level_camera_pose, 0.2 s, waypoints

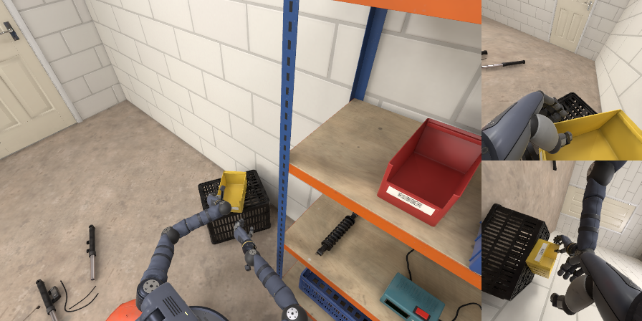R -69 1253 778, 36 36 86, -91 -6 40, 36, tips 15 21 124, 21 72 126, 4 72 125, -13 73 121, -28 74 110. L -244 1304 1038, 19 61 77, 98 -7 -19, 30, tips 15 -23 125, 21 -69 126, 4 -68 125, -13 -69 121, -28 -70 109. Camera 1707, -6 70 71, 100 8 0
R483813444536536586409494540036t500500500i500500500m500500500r500500500l500500500 L439826509519561577598493481030t500500500i500500500m500500500r500500500l500500500

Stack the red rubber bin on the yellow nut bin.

R483813444535537586409493540035l500499500 L438815506519561577598493481035t500502500i500498500m500496500r500497500l501496500
